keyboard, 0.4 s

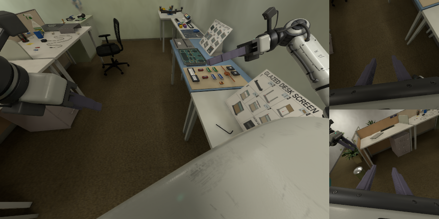R 191 219 443, -92 39 2, 21 44 88, 50. L -234 249 224, 4 86 50, 100 0 -8, 50. Base. Head -28 50. Camera 584, 0 76 64, 100 0 0

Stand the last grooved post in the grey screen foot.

R> d1 B 50 -1 -5.2
